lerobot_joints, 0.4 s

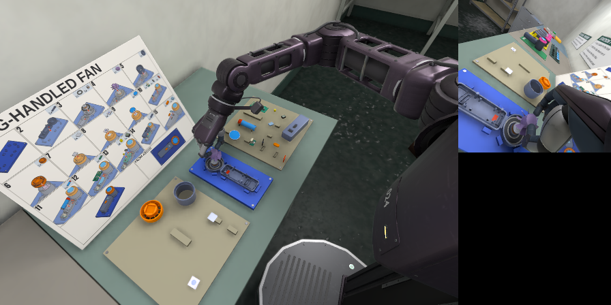R joints 77 49 -84 103 95 -54 -25, 486 -87 65, 1 0 -100, 29 96 1, 7, tips 14 24 91, 15 52 92, 6 37 55, -9 35 49, -18 34 44. Torso joints 597. Base. Camera 278 238 561, 27 -55 -79, -91 -42 -2
{"j1.pos": 77.1, "j2.pos": 48.8, "j3.pos": -83.7, "j4.pos": 102.6, "j5.pos": 95.1, "j6.pos": -53.6, "j7.pos": -24.6, "grip.pos": 9, "thumb_x.pos": 14.3, "thumb_y.pos": 24.5, "thumb_z.pos": 90.6, "index_x.pos": 14.9, "index_y.pos": 51.8, "index_z.pos": 91.5, "middle_x.pos": 5.6, "middle_y.pos": 36.8, "middle_z.pos": 55.1, "ring_x.pos": -8.6, "ring_y.pos": 34.9, "ring_z.pos": 48.9, "little_x.pos": -18.5, "little_y.pos": 34.3, "little_z.pos": 44.5, "t1.pos": 597.1, "forward.pos": 0.0, "left.pos": 0.0, "turn_left.pos": 0.0}

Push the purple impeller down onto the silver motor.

{"j1.pos": 75.7, "j2.pos": 47.2, "j3.pos": -84.7, "j4.pos": 100.5, "j5.pos": 93.9, "j6.pos": -53.7, "j7.pos": -25.0, "grip.pos": 5, "thumb_x.pos": 14.4, "thumb_y.pos": 26.5, "thumb_z.pos": 89.5, "index_x.pos": 14.9, "index_y.pos": 48.8, "index_z.pos": 90.3, "middle_x.pos": 5.6, "middle_y.pos": 36.7, "middle_z.pos": 55.5, "ring_x.pos": -8.7, "ring_y.pos": 34.9, "ring_z.pos": 49.2, "little_x.pos": -18.2, "little_y.pos": 34.3, "little_z.pos": 44.9, "t1.pos": 597.1, "forward.pos": -0.1, "left.pos": 0.0, "turn_left.pos": 0.0}
